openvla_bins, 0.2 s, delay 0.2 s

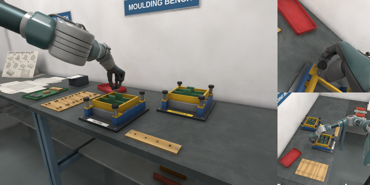R -129 -31 915, 2 95 32, 49 -29 83, 20, tips 16 28 124, 24 62 126, 6 64 125, -10 43 56, -22 42 50. Base. Camera 347, -3 -95 -30

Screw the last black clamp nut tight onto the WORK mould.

128 128 128 129 142 133 13 128 128 128 128 128 128 128 128 128 128 128 128 128 128 128 128 128 128
